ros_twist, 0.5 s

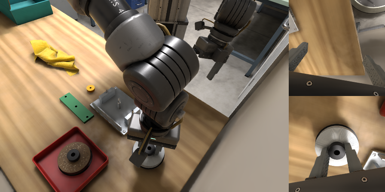R 553 -109 63, 0 0 -100, -23 -97 0, 31. L 319 59 117, 18 -24 -95, -26 92 -28, 110. Camera 746 -163 514, -64 8 -77, 3 100 8

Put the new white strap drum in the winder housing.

right_twist: {linear: {x: -0.170, y: -0.092, z: 0.079}, angular: {x: 0.00, y: 0.00, z: 0.69}}
right_gripper: {position: 0.000}
left_twist: {linear: {x: 0.000, y: 0.000, z: 0.000}, angular: {x: 0.00, y: 0.00, z: 0.00}}
left_gripper: {position: 0.110}
